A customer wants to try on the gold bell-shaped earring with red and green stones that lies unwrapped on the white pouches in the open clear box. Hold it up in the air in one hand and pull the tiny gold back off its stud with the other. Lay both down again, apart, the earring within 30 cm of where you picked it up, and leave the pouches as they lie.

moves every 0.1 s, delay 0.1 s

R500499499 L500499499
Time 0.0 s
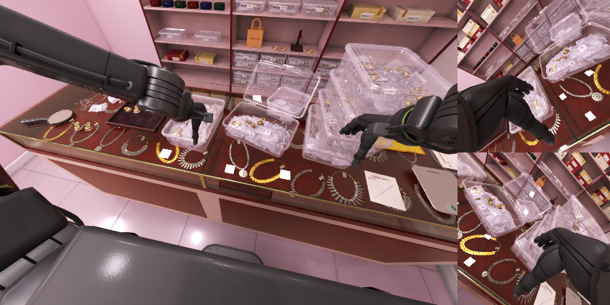C553 R580569310500600500518500598081t513490603i518589604m503590605r489590602l476588586e615495230 L484579334500600500482500402081t513510603i518411604m503410605r489410602l476412586e415499292 E511553

Lm500501500
Li498500500m500516499r500509501l500502501
L499500499i497500500m500537488r500536496l502520506
Li496500500m501548468r502554473l505545497
Li497500500m502537463r502545457l506552474
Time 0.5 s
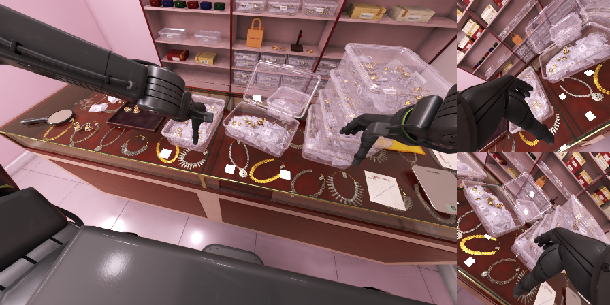C553 R580569310500600500518500598081t513490603i518589604m503590605r489590602l476588586e615495230 L484579334500600500482500402079t513510603i516411604m503427604r489422603l477417588e415499292 E511553

Li498500500m502517472r502522461l504534460
Lr501504479l502512467
Lm500501494l500501487
Lm500500496l501500498
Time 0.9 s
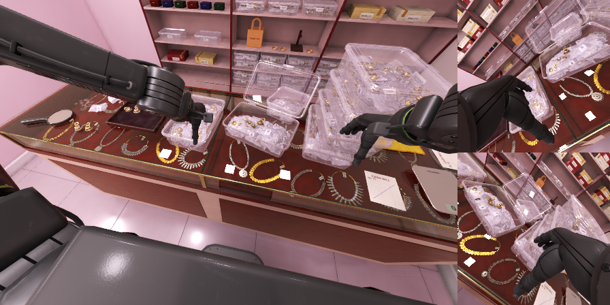C553 R580569310500600500518500598081t513490603i518589604m503590605r489590602l476588586e615495230 L484579334500600500482500402061t513511603i513411604m505463567r491467560l482468555e415499292 E511553

Rm500499500 Lr500499497l500499498
Ri498500500m500484499r500491501l500498501
Ri496500500m500463488r500464495l502480506 Lr500500498
Ri496500500m501452468r502446473l505455497 Lr500500499l500500499
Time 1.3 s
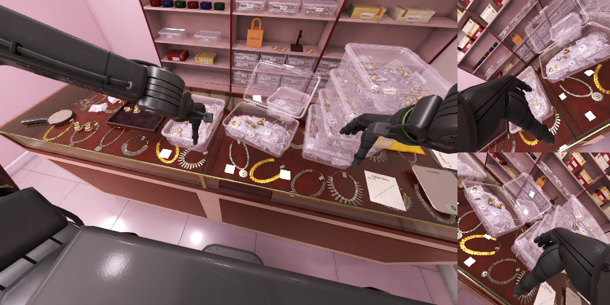C553 R580569310500600500518500598081t513490603i517589604m503586605r489588602l476587586e615495230 L484579334500600500482500402061t513511603i513411604m505463563r492466556l482467551e415499292 E511553

Ri497500500m502463463r502455456l506448474
Rm502483472l504466460
Rr501496480l502488467
Rm500499494l500499487
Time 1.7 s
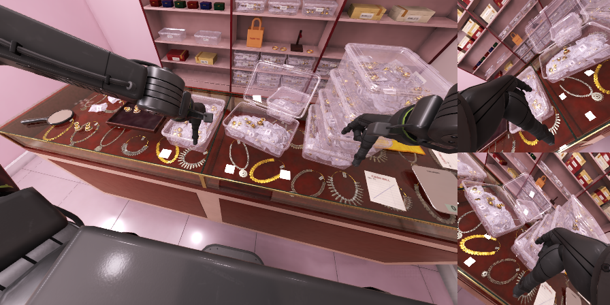C553 R580569310500600500518500598061t513490603i513589604m505537569r491533564l482532566e615495230 L484579334500600500482500402061t513511603i513411604m505463563r492466556l482467550e415499292 E511553

Rm500500496r500501495l500501495 Li500501500
R500500499501500501500t500506501i500495501 L498499498500501500500t500494501i500506501
R500501498502499503500t500509500i499490498 L496500498501503500500t500491500i500510498e491507500
R501501498505499506500t500512495i500488494 L492500497502506501500t500489496i500515490e482515498
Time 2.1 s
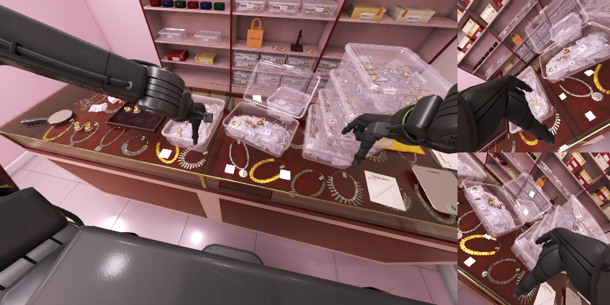C553 R580569310500600500518500598059t513490604i513588604m505537563r492534556l482533551e615495230 L484579334500600500482500402059t513510604i513413604m505463563r492466556l482467550e415499292 E511553

R503502498508498510500t500513489i500487487 L488501496503510501500t500487489i500513487e474521495
R504503498510497513500t500511487i500489488 L483501496504514501500t500488487i500510489e467523488
R505504498511496515500t500511491i500490493 L478502494504518502500t500489490i500510495e462525481
R505504497512496516500t501511495i501490498 L474503493505521502500t501489495i501510499
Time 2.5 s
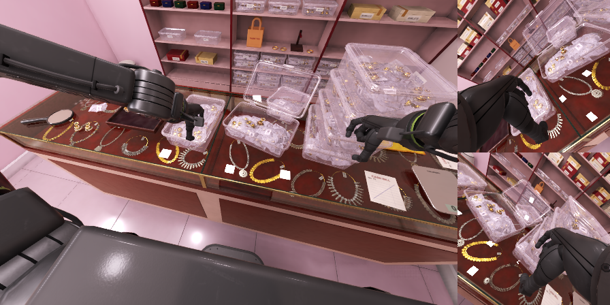C553 R580570310490599507516495599034t513507595i513570594m505537563r492534555l482533550e621502225 L480579333499600503472502404034t513493595i513431593m505463563r492466556l482467550e407505290 E511553

R505504498512497517500t501510498i501489500 L472503493506523503500t501490498i501505500
R504505498513497517500t501511499i501488500 L470503493506524503500t501495500i501504500
R504505499513496516500t501508500i501495500 L469503493506524503500t500499500i500502500
R504505499513496516500i501495500 L469503493506524503500
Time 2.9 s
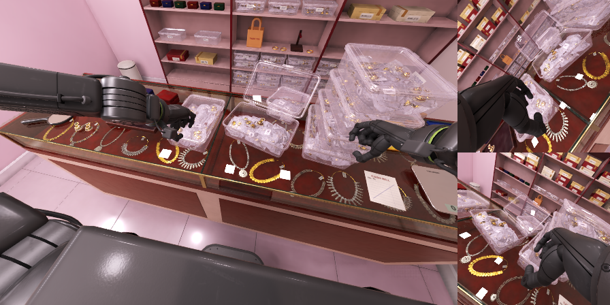C553 R582571311471594519514484598016t514519590i514557592m505537563r492534555l482533550e628518216 L472580332498600509450507414018t514482591i514439592m505463563r492466556l482467550e393516281 E511553

R504505498512496516500t500504500i500496500 L469503493507524503500t500499500
R504505498511497516500t499498500i500497499 L471503494507524503500t500500499i500502499
R505505498511497515500t500504497i502490495m500500498r500500498l500500499 L476503493506523502500t500496499i501505499m500500498r500500499l500500499
R504505499510497514500t500501500i500499500m500500499r500500501l501500500 L479504494505523502500t500499500i500501500m500500499r499500500l501500500
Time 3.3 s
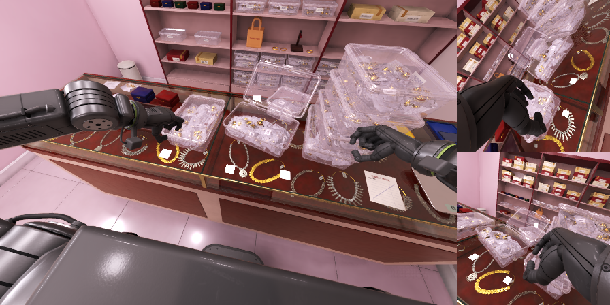C553 R582572311454583530514473595007t514525591i515552592m505537563r492534555l482533550e629523210 L461581331499599517429511430017t514482591i514441591m505463563r492466556l482467550e381542269 E511553

R505506499511497514500t501503500m500500501r500500501 L481505495505522503500t500496499i500502499m500500499r500500499l500500499
R506506498511497515500t501503499i500499500m500500501r500500501 L486505499505523504500t500500501i499497501m500500501r500500501l500500501
R505506497512496516500t501510495i501491495m500500497r500500497l500500498 L497505504505523504500e502503503
R505506498512496516500t500500501i500502501m499500500r500500499l500499500 L510505510505523503500t500501501e498480515
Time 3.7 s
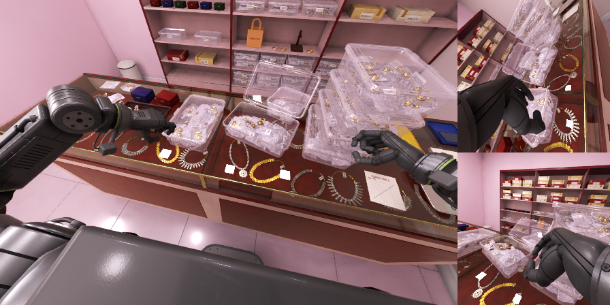C553 R583574311440571538516464592004t515527590i515550591m505537563r492534556l483533550e630528207 L456582329502597523413513452013t514479590i514444591m505463561r492466555l482467549e383570263 E511553

R504506499511497515500m500500501r500500501l500500501 L521506516505519502500i500499500e499471525
R504505500510498513500i499507503m500500502r500500502 L527506518505516502500e508490533
R504504499509498512500r500500501 L533506520504514502500e521517542
R503505499509497513500 L543506524505516502500e537539553
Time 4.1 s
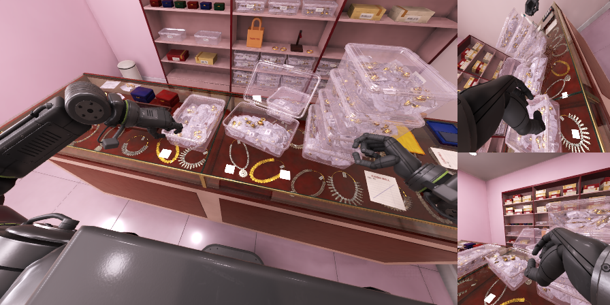C553 R585575311428554543519456588003t515528590i515551592m505537562r492534556l482533550e631533208 L461584334505596527404512474015t514480591i514441592m505463562r492466556l482467550e383564270 E511553

R503506499510497514500 L554507529505518502500e546536561
R504507500512496516500 L562507533506520502500e550523563
R504507500512496516500 L566507534506521502500e552509561
R504506499513496517500 L566507534506522502500e554503556
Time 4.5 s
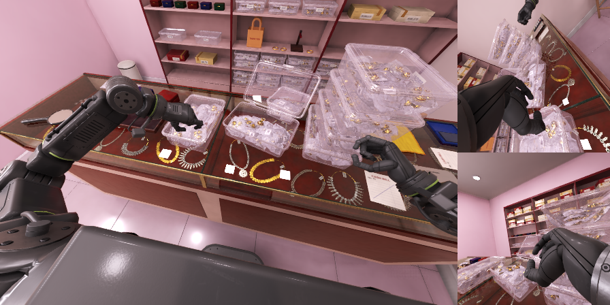C553 R585576311419537545524450583004t515527591i515552591m505537562r492534556l482533550e633538211 L476587343508595530401511493015t514480591i514441592m505463562r492466556l482467550e396575288 E511553

R503506499512496517500 L565508533506521502500e556498551
R503506499513496517500 L564509534506521502500e558495546
R503507499512496516500 L563509534506520502500e562495541
R502507500512497516500 L561510534506520501500e564494535
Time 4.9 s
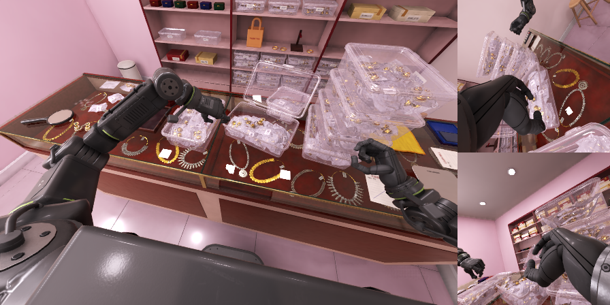C553 R586578311412515545530444577004t515527591i515552591m505537562r492534556l482533550e634546216 L498590355513593533402508518015t514480591i514441592m505463562r492466556l482467550e414575306 E511553

R502506500511497515500 L560511533506519501500e564489531
R501504500509497513500 L558513532505517501500e565486526
R500503499507498509500 L555514531505515501500
R499502499504499505500 L551515529504513501500
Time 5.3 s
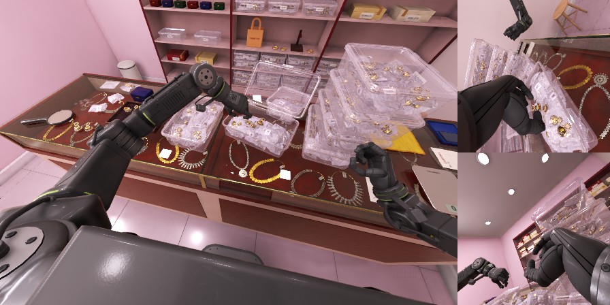C553 R587579311410494543537440571004t515527591i515552591m505537562r492534556l482533550e634555221 L518594366519592535408504540015t514480591i514441592m505463562r492466556l482467550e434572317 E511553

L547516526504512500500e567486510
R499499499 L541516522503510500500e561482505
L533513519503508500500
L524510514503505500500
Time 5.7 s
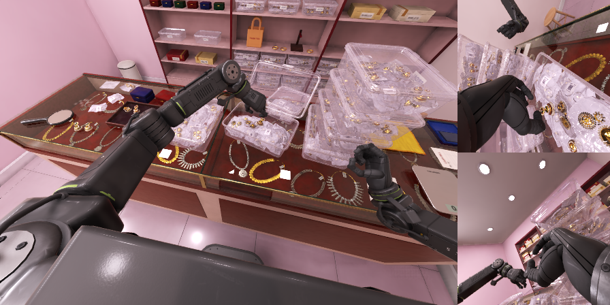C553 R587580311410488541540439569004t515527591i515552591m505537562r492534556l482533550e634557222 L535599375523591535415501553015t514480591i514441592m505463562r492466556l482467550e456567321 E511553

L516507510502503500500
L508505505
hold
hold
